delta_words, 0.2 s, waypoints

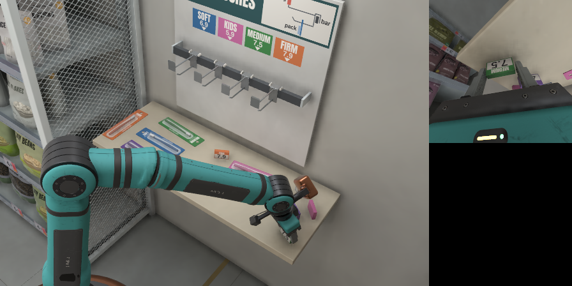R 271 1082 846, 29 94 16, -47 0 88, 61. Camera 1111, 2 65 76, 100 -4 0

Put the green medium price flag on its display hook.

R right 0 close 10
